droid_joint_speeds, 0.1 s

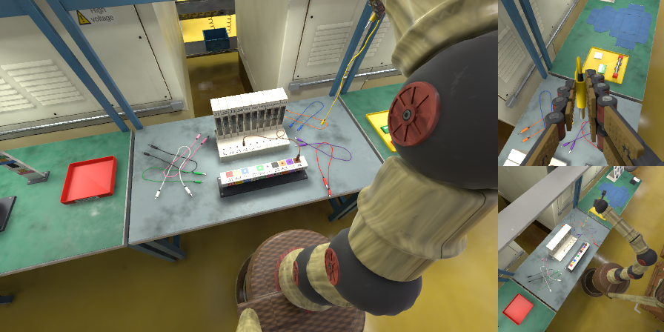R joints 14 -1 12 79 -44 63 -115, 591 -314 684, 29 -71 -64, -93 -38 0, 12. Torso joints 253. Base. Camera 42 174 929, 50 -12 -86, -23 -97 0

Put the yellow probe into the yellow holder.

[0.00, 0.00, 0.00, 0.00, 0.00, 0.00, 0.00, 0.94, 0.000, 0.000, 0.000, 0.00]
